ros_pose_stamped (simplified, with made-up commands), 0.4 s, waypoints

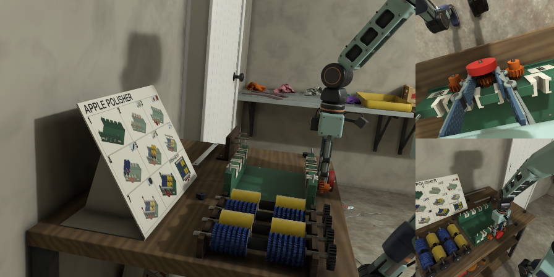R 384 77 56, 0 0 -100, 9 100 0, 42. Base. Camera 571 1194 400, 12 -96 -23, -99 -14 7
pose: {position: {x: 0.3839, y: 0.0772, z: 0.0557}, orientation: {x: 0.044, y: 0.999, z: 0.000, w: 0.002}}
gripper: {position: 0.0421}
base: {forward: 0.0000, left: 0.0000, turn_left: 0.000}

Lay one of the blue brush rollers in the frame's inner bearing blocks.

pose: {position: {x: 0.3842, y: 0.0794, z: 0.1094}, orientation: {x: 0.044, y: 0.999, z: 0.000, w: 0.002}}
base: {forward: -0.0001, left: -0.0001, turn_left: 0.000}
